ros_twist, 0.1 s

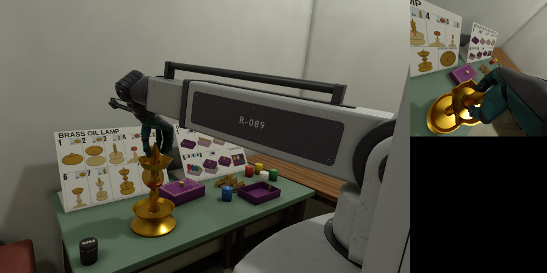R 655 132 260, 0 0 -100, 54 -84 0, 38, tips 15 21 122, 21 74 123, 4 74 123, -12 73 119, -27 74 108. Base. Camera -84 381 493, 84 -49 -22, -49 -87 6

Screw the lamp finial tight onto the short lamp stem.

twist: {linear: {x: -0.002, y: -0.004, z: -0.001}, angular: {x: 0.00, y: 0.02, z: 1.96}}
gripper: {position: 0.038}
thumb: {thumb_x: 0.000, thumb_y: 0.000, thumb_z: 0.000}
index: {index_x: 0.000, index_y: 0.000, index_z: 0.000}
middle: {middle_x: 0.000, middle_y: 0.000, middle_z: 0.000}
ring: {ring_x: 0.000, ring_y: 0.000, ring_z: 0.000}
little: {little_x: 0.000, little_y: 0.000, little_z: 0.000}
cmd_vel: {linear: {x: 0.000, y: 0.000}, angular: {z: 0.00}}
